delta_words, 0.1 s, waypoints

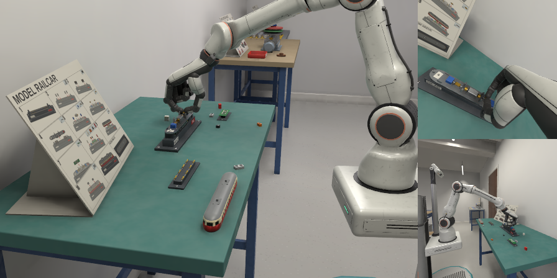R -81 427 1436, 0 100 1, -96 0 28, 0, tips 25 54 154, 26 76 157, 9 63 91, -14 60 82, -31 59 74. Base. Camera 485, 0 34 94, 100 0 0

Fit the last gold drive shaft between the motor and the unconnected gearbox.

R down 5 ccw 1t500503499i500497499m500500500r500500500l501500500 B500500500
